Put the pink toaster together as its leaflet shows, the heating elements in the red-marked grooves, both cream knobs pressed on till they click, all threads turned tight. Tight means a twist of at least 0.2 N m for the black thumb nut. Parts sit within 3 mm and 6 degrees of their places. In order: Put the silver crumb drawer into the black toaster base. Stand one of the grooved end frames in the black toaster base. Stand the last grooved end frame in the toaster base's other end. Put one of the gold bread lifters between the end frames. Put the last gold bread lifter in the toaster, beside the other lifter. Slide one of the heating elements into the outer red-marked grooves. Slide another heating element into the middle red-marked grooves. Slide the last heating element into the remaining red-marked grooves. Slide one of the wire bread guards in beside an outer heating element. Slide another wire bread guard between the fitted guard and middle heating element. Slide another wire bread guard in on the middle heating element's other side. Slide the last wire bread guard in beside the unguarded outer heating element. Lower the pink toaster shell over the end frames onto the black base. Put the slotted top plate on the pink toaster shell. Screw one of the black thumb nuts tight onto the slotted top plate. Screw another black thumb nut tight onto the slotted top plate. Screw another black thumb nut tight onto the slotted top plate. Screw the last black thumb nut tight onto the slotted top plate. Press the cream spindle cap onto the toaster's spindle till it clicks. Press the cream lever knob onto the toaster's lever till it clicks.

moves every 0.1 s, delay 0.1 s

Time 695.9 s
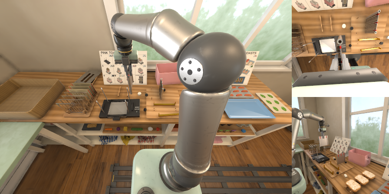C550 R468586358500600501600500501011e521523284

R482503484
R489503491
R495501496
hold
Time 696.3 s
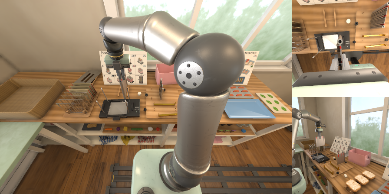C550 R462587353500600500600500501011e519523283

hold
hold
R500505500
R500511500501500500500
R500517500
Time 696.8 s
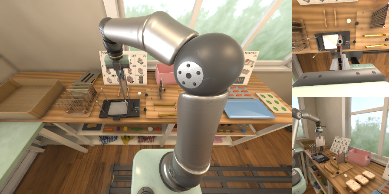C550 R462589353500600500600500501011e519523283

R500519500
R500518501
R500514500
hold
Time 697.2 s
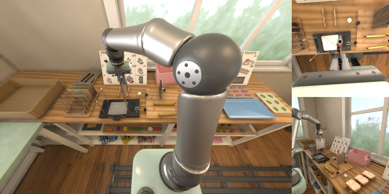C550 R462597353500600501600500501011e519523284

R500501500
hold
hold
R500507500
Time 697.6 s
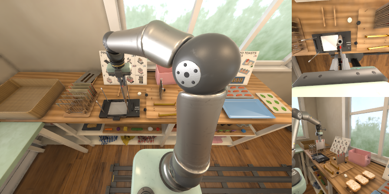C550 R462598353500600501600500501011e519523284

R500517500
R500531500
R500543500
R500548500
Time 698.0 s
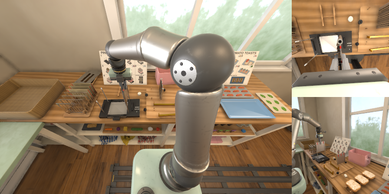C550 R462611353500600501600500502011e518524287

R500546500
R500538500e498507516
R500529500
R501519500
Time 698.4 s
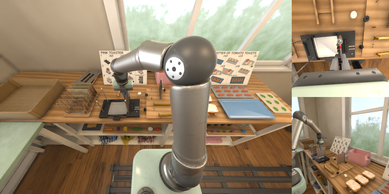C550 R462628353500600501600500501011e517527294

R500512500
R500505500
R500501500
hold
hold
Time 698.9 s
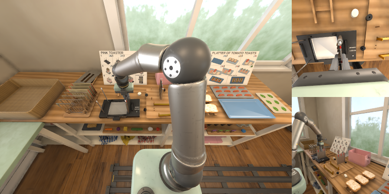C550 R462631353500600500600500501011e516528295

R500501499500500500513
hold
hold
hold
R500496501
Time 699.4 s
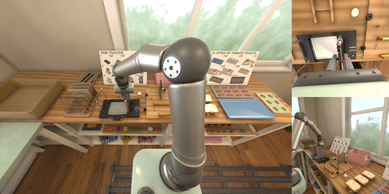C550 R462632353500600500600500501024e516528295

R500489501
R501479500
R502469500
R509470505500500500510
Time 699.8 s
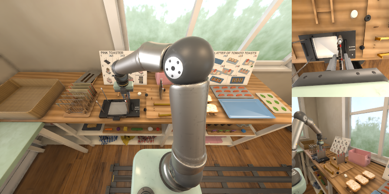C550 R463625353500600500600500501024e518526292

R521482513
R534494520
R545501526500501500500
R552504530
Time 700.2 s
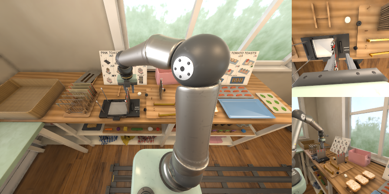C550 R474618360500600500600500501034e522525291

R555505532
R555505532500501500500
R555505532
R554505532
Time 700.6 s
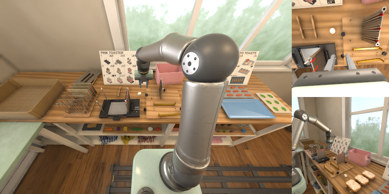C550 R498620373499600500600501500034e529527296

R553505530500501500500
R546504527
R538504522
R527503516
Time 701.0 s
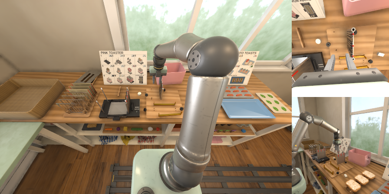C550 R520622386499600500600501499034e536531303

R518501510
R509501505
R503500502
hold
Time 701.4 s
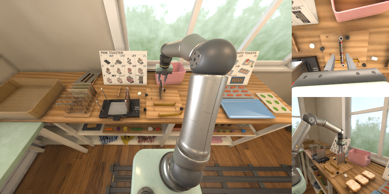C550 R527623389499600500600501499034e537532305

R500500500
hold
R500504500500501499500
R500511499
R500519499
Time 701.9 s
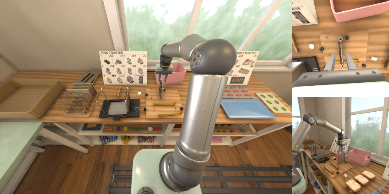C550 R527624389500600500600500498034e537533306

R501525500
R501525500
R500518500
R500511500
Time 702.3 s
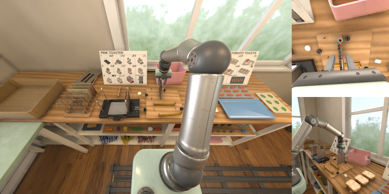C550 R527634389500600500600500498034e537535309

R500506500
R500502500
hold
R500500500500500500466
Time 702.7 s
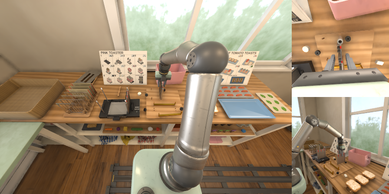C550 R527636389500600500600500498034e537535310

R500501500
hold
hold
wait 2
R500494500
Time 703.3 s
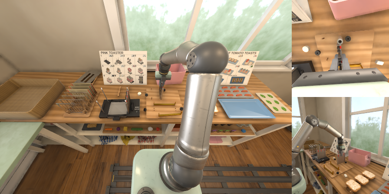C550 R527636389500600500600500498011e537535310

R500485500
R500472500
R499464500500499500500
R492463499500494500500
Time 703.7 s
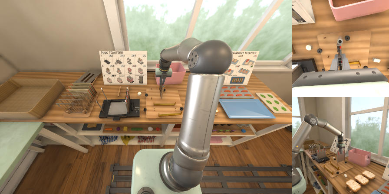C550 R527625389500600500600500499011e537533306

R483467497500487500500
R471471496500478500500
R462474494500470500500
R457476493500466500500e495498497
